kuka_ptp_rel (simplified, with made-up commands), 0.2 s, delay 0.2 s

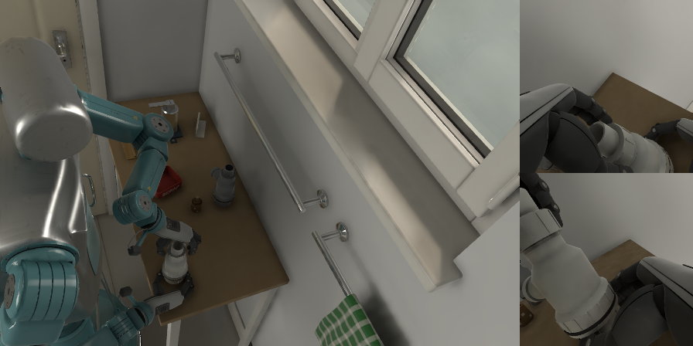R joints -20 19 -27 104 21 5 61, 337 -59 780, 35 88 -31, 93 -37 0, 51, tips 16 12 124, 21 78 125, 4 79 126. L joints 66 5 -91 121 23 -110 96, 339 -53 907, 0 0 -100, -99 12 0, 57, tips 15 -10 124, 21 -83 126, 4 -83 125. Torso joints 313. Base. Camera 184 -605 1949, 34 56 -76, 93 -31 19

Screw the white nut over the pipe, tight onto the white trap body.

R: GRIP(36.5)
L: PTP_REL {A1 0.29, A2 0.42, A3 -0.05, A4 0.07, A5 0.13, A6 1.11, A7 -0.96}
L: GRIP(47.9)
L: SET_thumb({thumb_x 0.1, thumb_y -3.6, thumb_z 0.0})
L: SET_index({index_x 0.0, index_y 3.6, index_z 0.0})
L: SET_middle({middle_x 0.0, middle_y 3.6, middle_z 0.0})
